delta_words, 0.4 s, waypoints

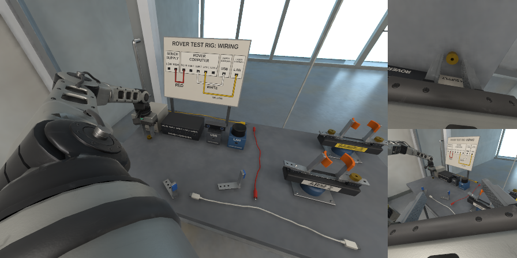R 397 179 -9, -48 7 87, 85 -20 49, 110. L -235 494 595, -1 100 -1, -96 0 29, 36. Base. Head 52 38. Camera 1329, 0 62 79, 100 0 0

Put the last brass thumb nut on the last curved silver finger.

R right 0 L down 19 tipaway 0 B500500500
